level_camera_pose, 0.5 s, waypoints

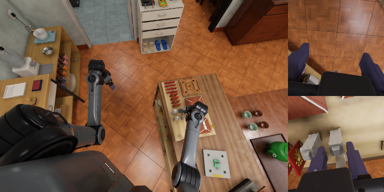R 323 852 172, 0 100 0, 15 0 -99, 38. L -258 734 379, 0 100 0, 76 0 -65, 94. Base. Head 41 69. Camera 1762, 0 93 36, 100 0 0
R581713293500600500515500401038 L435684345500600500576500435094 B500500500 E500500

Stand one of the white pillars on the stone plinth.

R581720293500600500515500401038
